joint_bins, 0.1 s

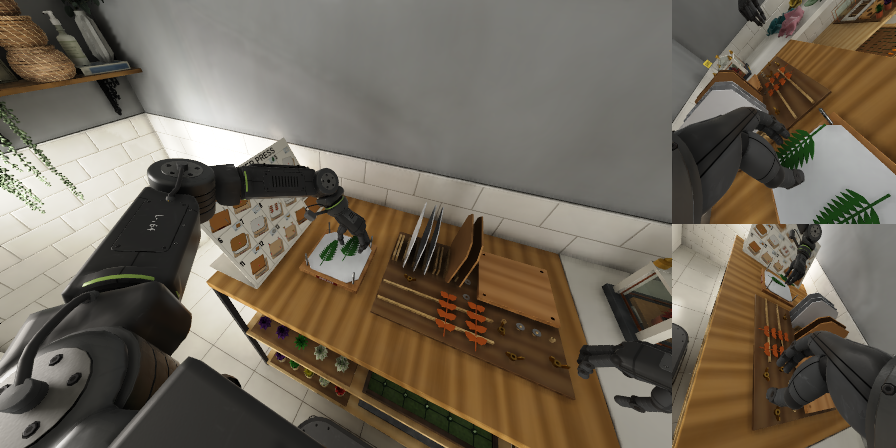R joints 117 95 -120 126 104 -55 -31, 382 -300 986, 0 0 -100, 54 84 0, 30, tips 13 18 105, 19 61 105, 5 60 106, -9 34 55, -18 33 50. L joints 90 47 -108 81 130 -55 -73, 538 185 910, 0 0 -100, 0 100 0, 44, tips 13 -11 105, 20 -68 106, 5 -67 105, -8 -34 54, -18 -33 49. Torso joints 726. Base. Head 26 43. Camera 128 35 1402, 66 32 -68, 44 -90 0

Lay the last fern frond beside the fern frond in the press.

128 128 128 128 128 128 128 95 128 128 128 128 128 128 128 128 128 128 128 128 128 128 128 126 128 128 127 128 129 127 134 128 128 128 128 128 128 128 128 128 128 128 128 128 128 128 128 128 128 128 128 128
